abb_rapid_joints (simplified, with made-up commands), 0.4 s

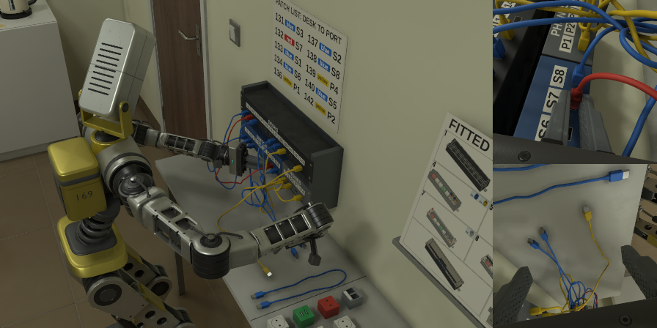R joints 101 80 -104 87 -56 83 95, 412 -388 186, 2 53 -85, -100 3 0, 100. L joints 37 35 -59 100 10 -3 130, 531 0 170, 63 -77 0, -1 0 -100, 12. Torso joints 375. Base. Camera -209 -1341 1245, 37 73 -57, 89 -45 0
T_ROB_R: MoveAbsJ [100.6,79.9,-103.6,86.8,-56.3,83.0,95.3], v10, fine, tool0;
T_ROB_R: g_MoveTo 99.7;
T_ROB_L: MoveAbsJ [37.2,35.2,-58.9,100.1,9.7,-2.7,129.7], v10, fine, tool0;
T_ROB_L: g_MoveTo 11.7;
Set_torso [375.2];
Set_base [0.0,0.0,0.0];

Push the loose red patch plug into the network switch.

T_ROB_R: MoveAbsJ [100.4,79.6,-103.7,86.3,-56.2,82.9,95.0], v10, fine, tool0;
T_ROB_L: MoveAbsJ [38.0,34.0,-59.2,98.6,9.8,-2.8,129.6], v20, fine, tool0;
T_ROB_L: g_MoveTo 0.0;
Set_base [-0.1,-0.1,0.0];
